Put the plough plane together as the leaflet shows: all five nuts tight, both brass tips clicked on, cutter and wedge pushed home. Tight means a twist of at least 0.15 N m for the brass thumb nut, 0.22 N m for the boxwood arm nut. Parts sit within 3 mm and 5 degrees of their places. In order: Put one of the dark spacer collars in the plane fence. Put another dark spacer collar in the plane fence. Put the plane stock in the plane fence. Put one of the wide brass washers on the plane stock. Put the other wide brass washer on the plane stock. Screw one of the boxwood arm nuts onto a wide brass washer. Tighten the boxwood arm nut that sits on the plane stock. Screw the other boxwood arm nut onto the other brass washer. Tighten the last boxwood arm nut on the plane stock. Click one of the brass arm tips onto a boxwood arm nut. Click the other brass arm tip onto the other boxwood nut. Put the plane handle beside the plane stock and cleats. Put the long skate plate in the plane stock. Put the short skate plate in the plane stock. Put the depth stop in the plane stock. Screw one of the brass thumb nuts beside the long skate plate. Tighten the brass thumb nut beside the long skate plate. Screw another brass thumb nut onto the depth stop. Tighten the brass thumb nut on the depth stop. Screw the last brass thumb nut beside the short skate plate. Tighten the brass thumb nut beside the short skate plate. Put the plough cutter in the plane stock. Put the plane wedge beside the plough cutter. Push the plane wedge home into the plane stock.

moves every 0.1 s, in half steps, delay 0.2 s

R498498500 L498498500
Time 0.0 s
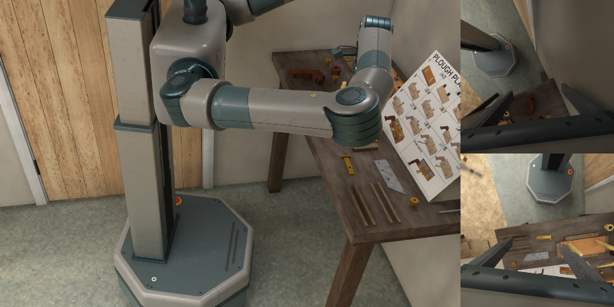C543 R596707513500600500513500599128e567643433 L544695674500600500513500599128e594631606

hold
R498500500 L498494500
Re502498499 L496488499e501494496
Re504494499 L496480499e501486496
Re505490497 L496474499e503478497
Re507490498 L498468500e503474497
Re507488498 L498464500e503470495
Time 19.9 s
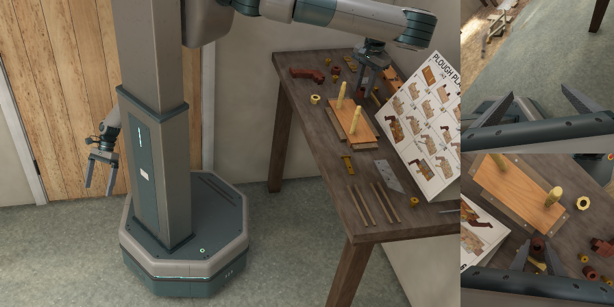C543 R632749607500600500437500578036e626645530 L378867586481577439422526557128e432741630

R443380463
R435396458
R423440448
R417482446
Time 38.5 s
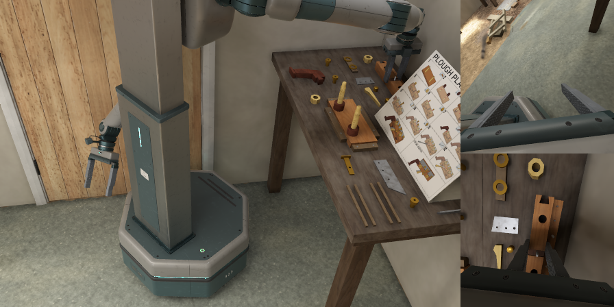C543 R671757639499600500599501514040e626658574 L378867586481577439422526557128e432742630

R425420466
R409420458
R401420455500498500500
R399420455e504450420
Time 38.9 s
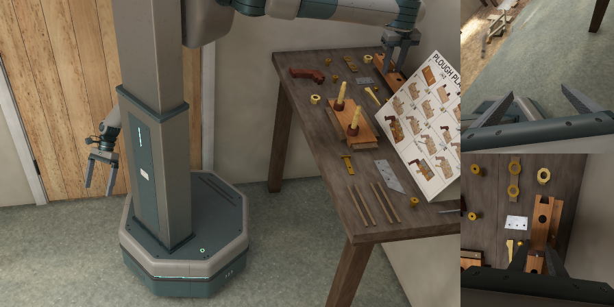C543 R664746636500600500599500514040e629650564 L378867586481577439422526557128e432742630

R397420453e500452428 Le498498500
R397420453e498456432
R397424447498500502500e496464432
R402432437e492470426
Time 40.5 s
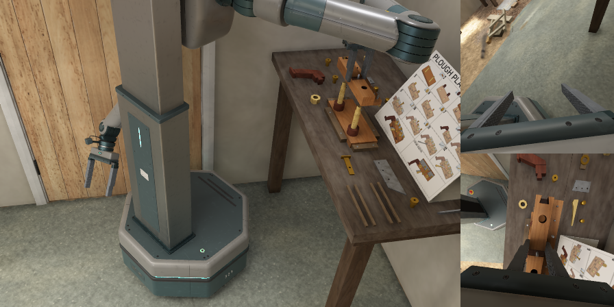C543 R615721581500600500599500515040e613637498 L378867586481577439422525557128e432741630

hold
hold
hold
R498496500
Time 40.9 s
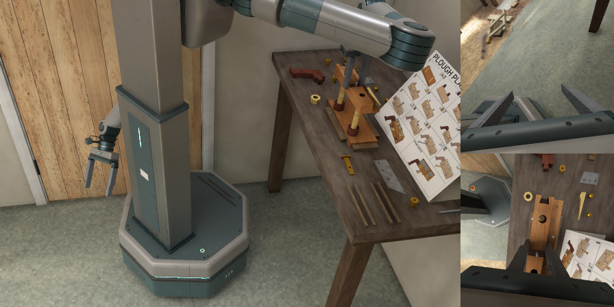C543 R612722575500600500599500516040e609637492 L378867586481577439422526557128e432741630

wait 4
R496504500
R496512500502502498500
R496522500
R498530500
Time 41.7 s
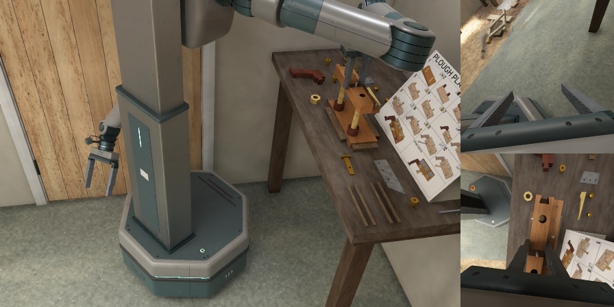C543 R612722575500600500599501516040e609637492 L378867586481577439422526557128e432741630

R498536500
R498542500
R498558500
R496572500
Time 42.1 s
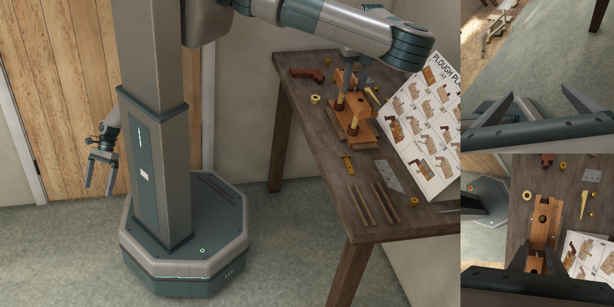C543 R612728575500600500599500515040e609638493 L378867586481577439422526557128e432741630

R496572500
R496562500e515510524
R498546500e511506520
R498530500
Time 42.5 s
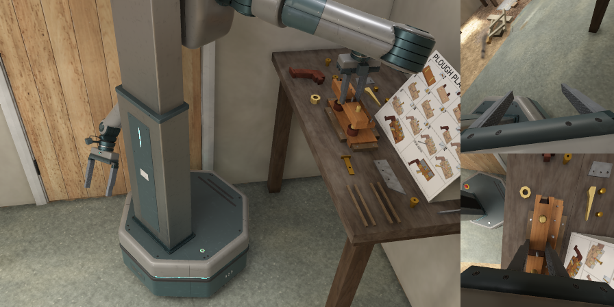C543 R612739575500600500599500515040e611641496 L378867586481577439422526557128e432741630

R498516500
hold
hold
hold
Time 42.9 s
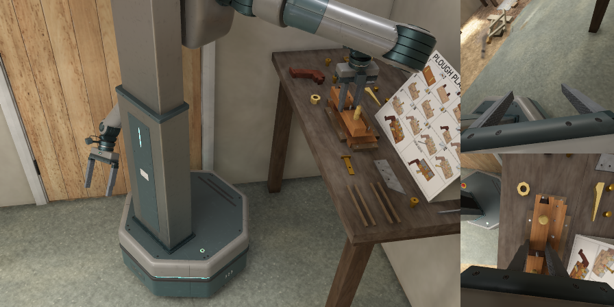C543 R612746575500600500599500515040e613642498 L378867586481577439422526557128e432741630

R498502500500500500510
R498502500500500500508
hold
hold
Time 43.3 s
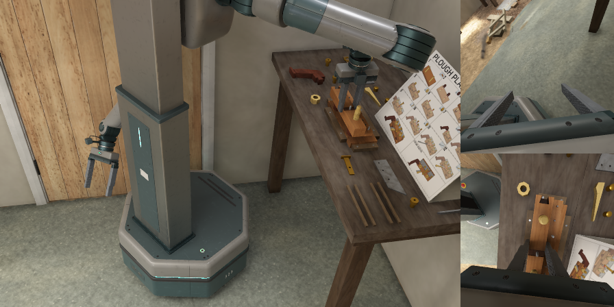C543 R612746575500600500599500515048e613642498 L378867586481577439422526557128e432741630

R496490498
R496478498
R498458500
R498434500
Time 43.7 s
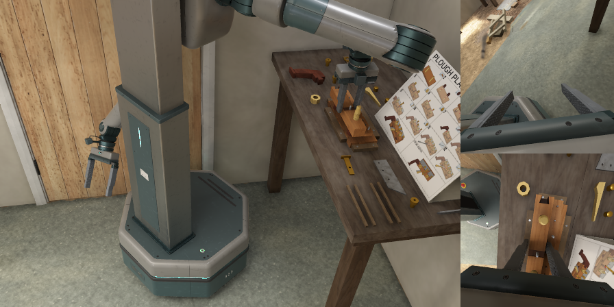C543 R612746575500600500599500515048e613642498 L378867586481577439422526557128e432741630

R500410508
R501394520498502500500
R507402548498508500500
R514432582498516500500
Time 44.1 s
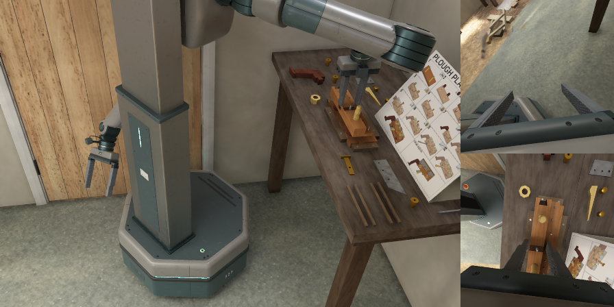C543 R612737575500600501599500515048e611640495 L378867586481577439422526557128e432741630

R521464609500522500500e559490605
R525488625500526500500e563492624
R525498631500528500500
R525506631500528500500
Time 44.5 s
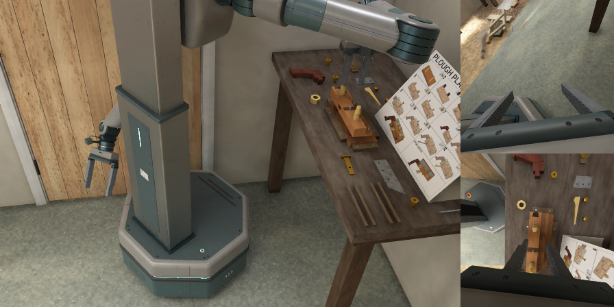C543 R615724586500600500600500508048e616637504 L378867586481577439422526557128e432741630

R523514629500526500500
R523522629502526498500
R523528627502526498500
R525532627502526498500e517518630
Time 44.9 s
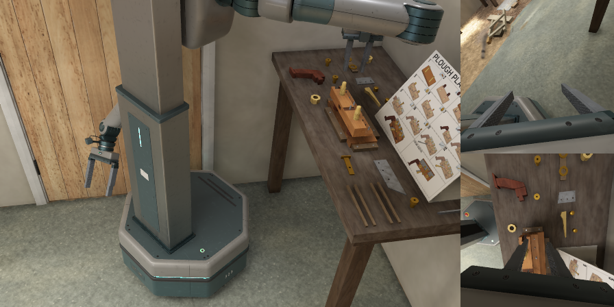C543 R620725608500600499600500492048e626637526 L378867586481577439422526557128e433742630

R525534625502526498500e511518626
R525536625502526498500e503522630
R525536625502528498500e497526626 Le500500500
R523538625502528498500
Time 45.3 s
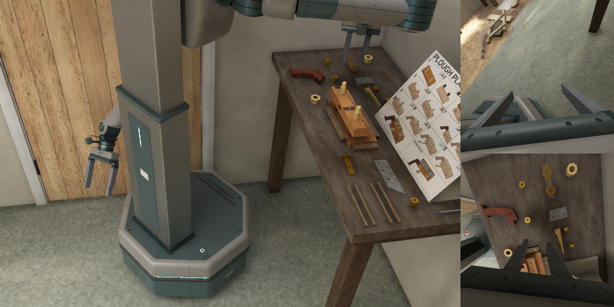C543 R624731629500600499597500477048e630640548 L378867586481577439422526557128e432741630

R523538625502526498500
R525536625502526498500
R525538625502526498500
R525536625502526498500
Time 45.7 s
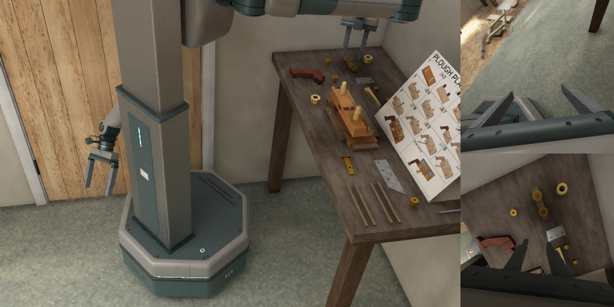C543 R629737650500600500592500462048e629645569 L378867586481577439422526557128e432741630

R523538619500526498500
R523536607500524498500
R518536584502518498500
R511534552502510498500
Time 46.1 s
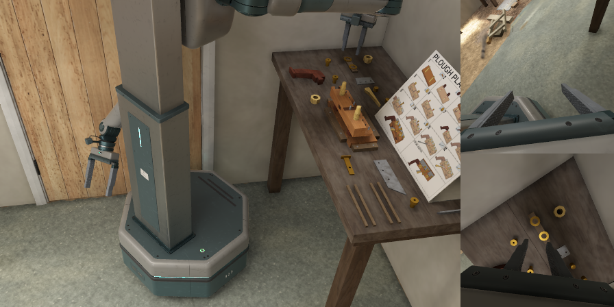C543 R633744671499600499586500448048e623651591 L378867586481577439422526557128e432741630

R507528522
hold
R502506500
hold
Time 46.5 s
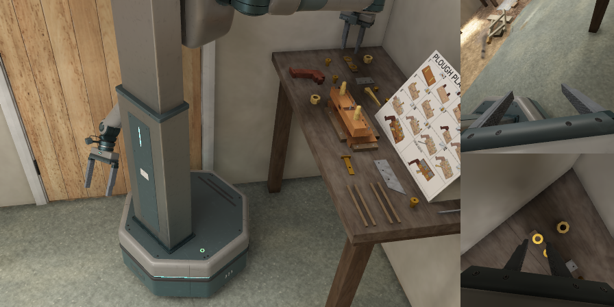C543 R636750682499600499581500441048e616657604 L378867586481577439422526557128e432741630

hold
hold
R500508500
R502520500
R502536500
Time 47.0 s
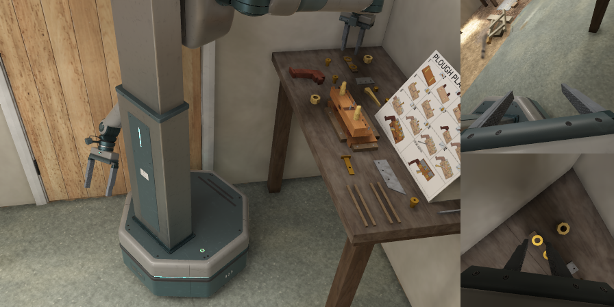C543 R636751682500600500581500442048e616657604 L378867586481577439422526557128e432741630

R500544498
R498542498
R498532500
hold
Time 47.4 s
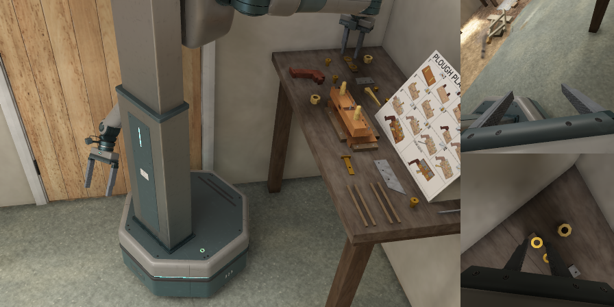C543 R637756682500600500581500441048e614660605 L378867586481577439422526557128e432741630

R498508498
hold
R498500498500502500460
R500500498500502500460
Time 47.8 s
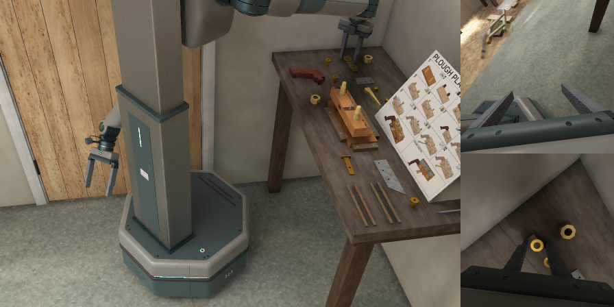C543 R637760683500600500581500442048e613663606 L378867586481577439422526557128e432741630

R500500498500500500460
R498500498500500500490
R498492498500500500490
R498478498500500500490
R496460490
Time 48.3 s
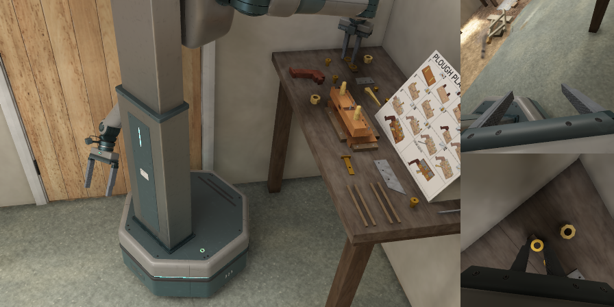C543 R637760682500600500581500441033e613663606 L378867586481577439422526557128e432741630

R491440472
R483434444
R476432415e555442403
R467438391e555446385
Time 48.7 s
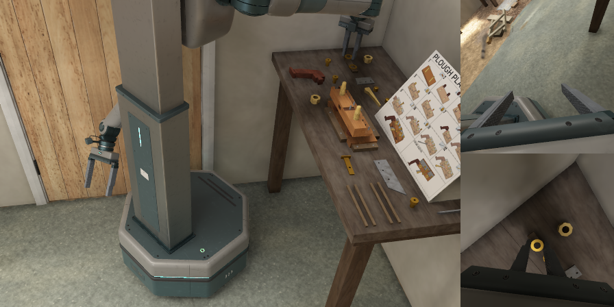C543 R636756681500600500581500441033e616660603 L378867586481577439422526557128e432741630

R465440379
R461442373
R461442373
R461440373
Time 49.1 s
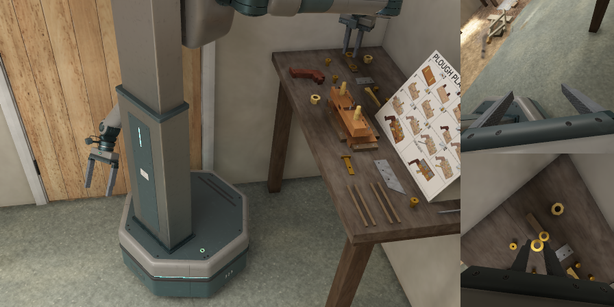C543 R632745666501600501581500441033e625650585 L378867586481577439422526557128e432741629

R461440373
R463442373
R461444373e503464378
R461448373
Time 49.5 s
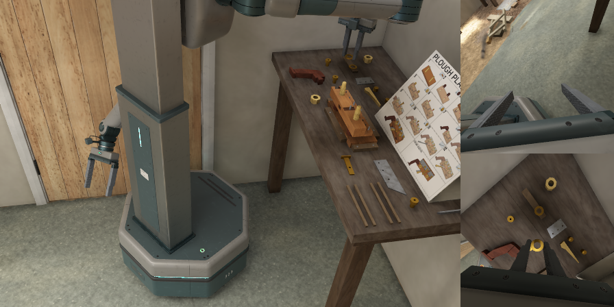C543 R626735645501600501581500441033e629644563 L378867586481577439422526557128e432741630

R461456369
R459468367
R458482365
R459492367
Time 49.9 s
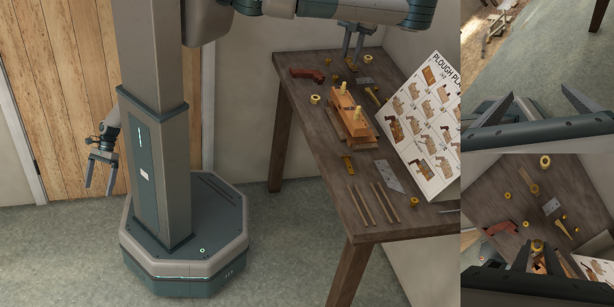C543 R620727624501600501581500441033e629639542 L378867586481577439422526557128e432741630

R461500373
R467506395
R476510427
R485510458
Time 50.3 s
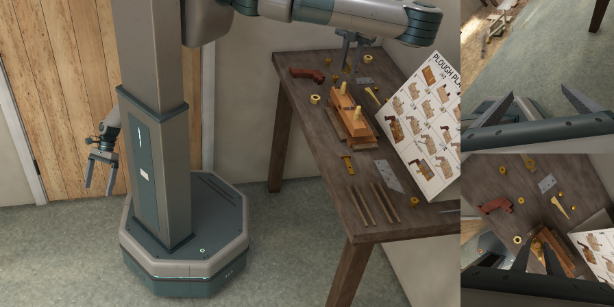C543 R613725602500600501581500441033e624638520 L378867586481577439422525557128e432741630

R492506482
hold
hold
hold
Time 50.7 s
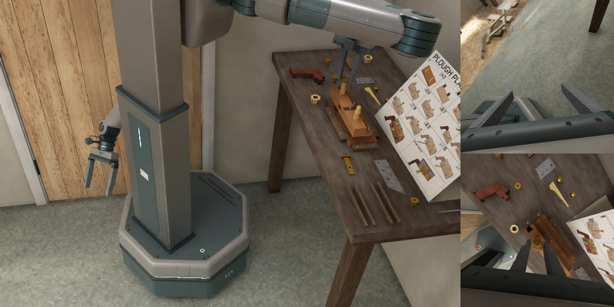C543 R610727592500600500581500441033e620639511 L378867586481577439422526557128e432741630

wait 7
R498502502e502496502
R498508502500500498500e504494506
R498514502e502502504
R498518502e502506502
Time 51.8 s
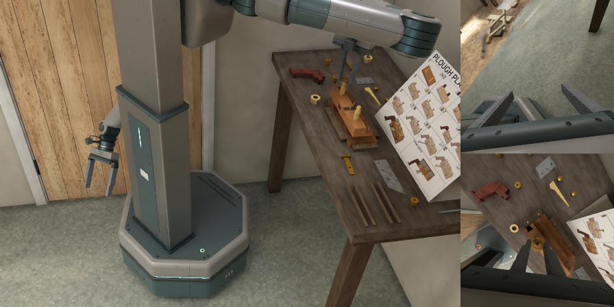C543 R610727592500600500581500441033e620639511 L378867586481577439422526557128e432741630

R498518500e502504502
R498516500e502502506
R498510500e500506500
Re500506498
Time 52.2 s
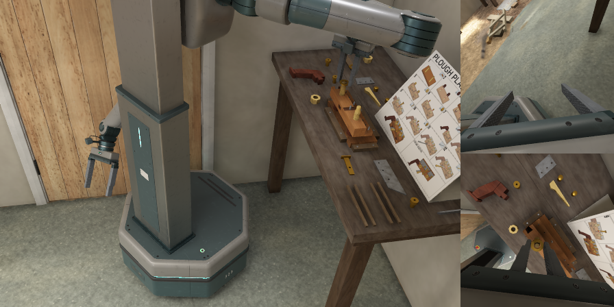C543 R610730592500600500581500441033e620639512 L378867586481577439422526557128e432741630

hold
hold
hold
hold
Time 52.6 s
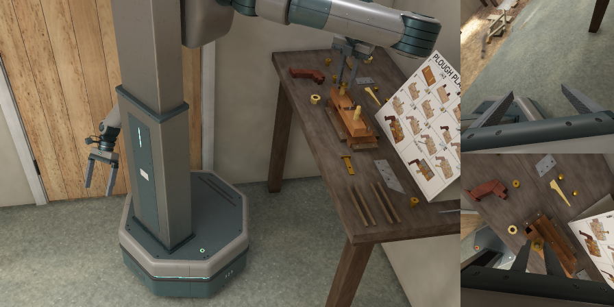C543 R610732592500600500581500441033e620640512 L378867586481577439422526557128e432741630

R496502500
R496506500
R496510500
R498512500
R498518500
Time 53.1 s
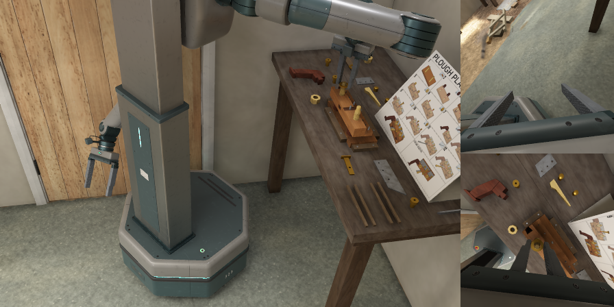C543 R610732592501600500581500441033e620640512 L378867586481577439422526557128e432741630

R496526500
R496534500
R498536500
R498530500
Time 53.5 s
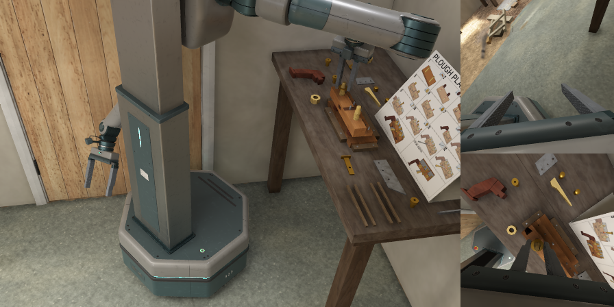C543 R610735592500600500581500441033e621642513 L378867586481577439422526557128e432741630

R498522500
hold
hold
hold
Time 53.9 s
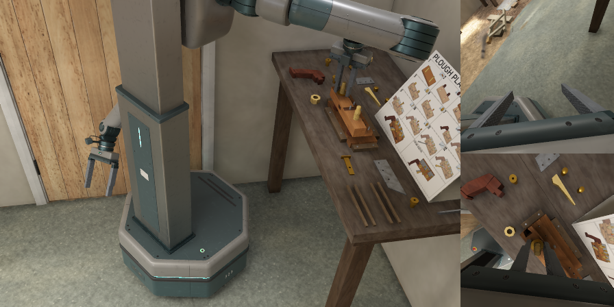C543 R610741592500600500581500441033e621644514 L378867586481577439422526557128e432741630

R496500500500500500511
hold
hold
hold
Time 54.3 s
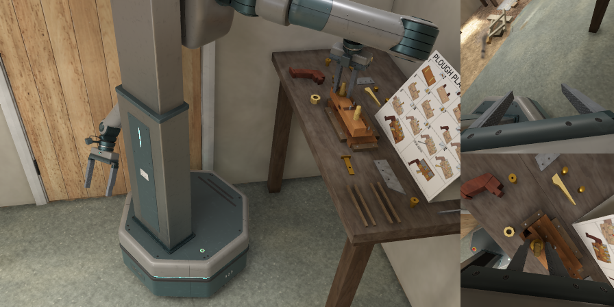C543 R610742592500600500581500441043e621644514 L378867586481577439422526557128e432741630

R498498500500500500505
R498488500
R500476504e502484502
R515468522
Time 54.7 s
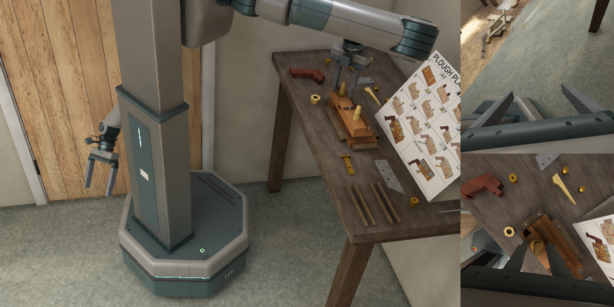C543 R610741592500600500581500441048e621644514 L378867586481577439422526557128e432741630

R533468543
R556478569
R568488590
R571498604
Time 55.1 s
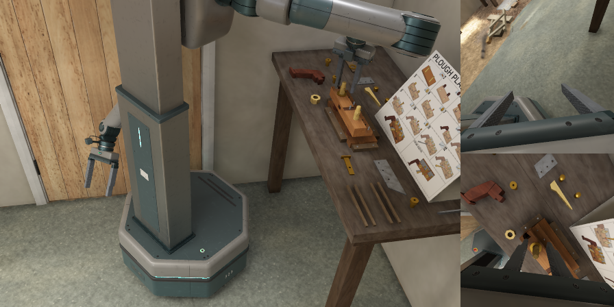C543 R614737596500600500581500441048e622642516 L378867586481577439422526557128e432741630

R565504612e527506609
R551512617e523508615
R541516623e517512622
R531520625e511516626 Le502500500
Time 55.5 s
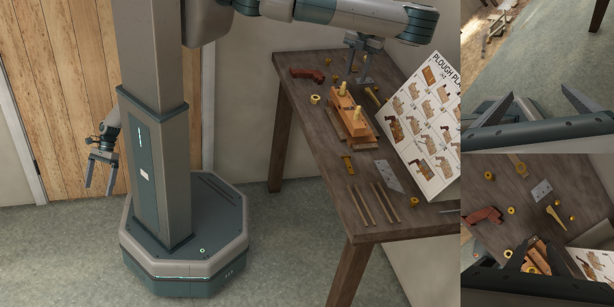C543 R626737613499600500581500441048e627642531 L378867586481577439422526557128e432741630

R527522627e505518628
R525522627
R523522627
R523522627
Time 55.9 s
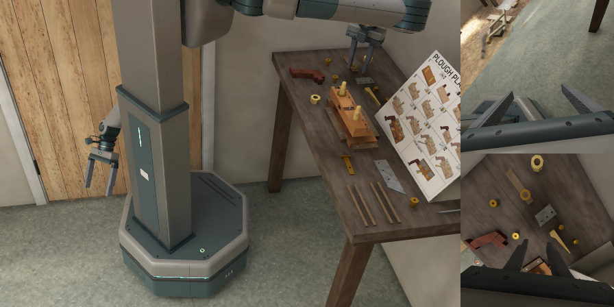C543 R632741634499600499581500441048e629645552 L378867586481577439422526557128e432741630

R521524625
R521524617
R519524606
R512528572
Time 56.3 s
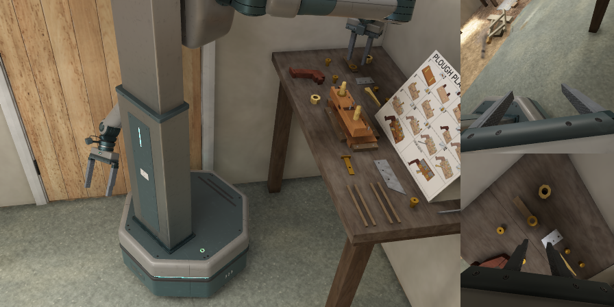C543 R636745655499600499581500441048e628649573 L378867586481577439422526557128e432741630

R505528540
R502520514
hold
hold
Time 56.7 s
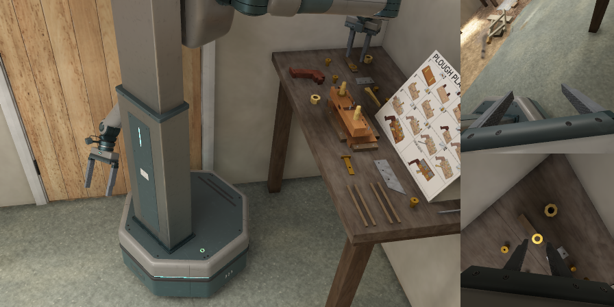C543 R638750667500600499581500441048e623654588 L378867586481577439422526557128e432741630

hold
hold
R500510500
R502522500
R502538500
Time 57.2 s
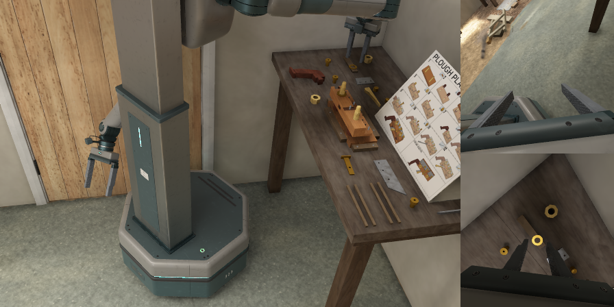C543 R639751667500600500581500441048e623654589 L378867586481577439422526557128e432741630

R500544500
R498540500
R498532500
hold
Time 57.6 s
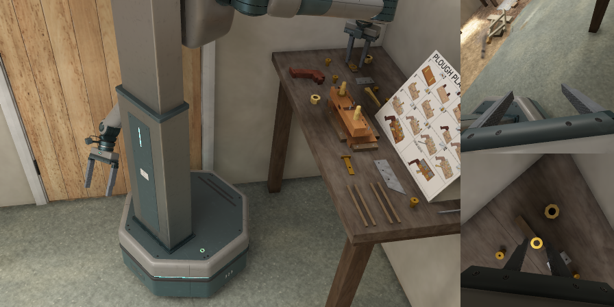C543 R639757668500600500581500441048e622658590 L378867586481577439422526557128e432741630

R498508498
hold
R498500498500500500460
R498500498500500500460
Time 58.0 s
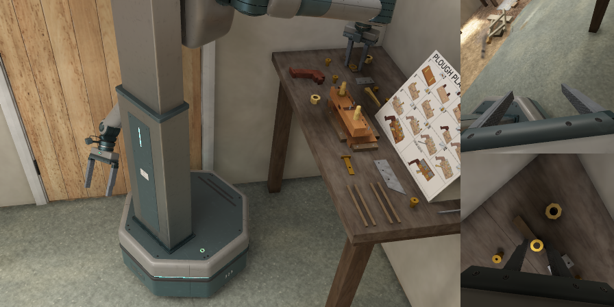C543 R639760668500600500581500441048e621660591 L378867586481577439422526557128e432741630

R498500498500500500460
R498500498500500500490
R498498498500500500490
R498488498500500500490
R498474496
R496452484
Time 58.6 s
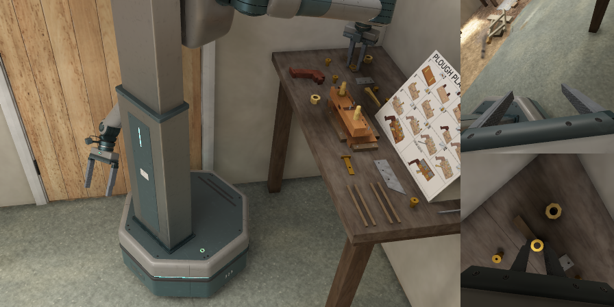C543 R639760668500600500581500441032e621660591 L378867586481577439422526557128e432741630

R491438466
R484436434
R478444405e533454401
R475448385e531456383
